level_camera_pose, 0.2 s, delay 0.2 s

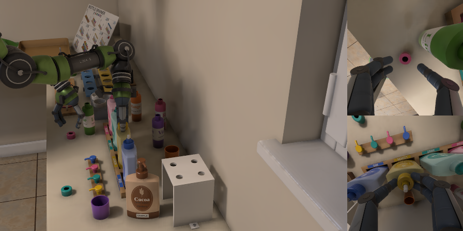R -168 648 1212, -3 100 2, -12 -3 99, 25, tips 0 -22 145, 12 20 147, -12 20 147. L -399 749 1407, -2 100 1, 95 2 -32, 51, tips 0 35 145, 12 -34 146, -12 -33 146. Base. Camera 812, 0 45 89, 100 0 0
R458662553497600502488497599025t500500500i500500500m500500500 L400687602498600501595502468051t500500500i500500500m500500500 B500500500

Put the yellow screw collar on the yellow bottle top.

R458662553497600502488497599029t500498500i500503500m500503500
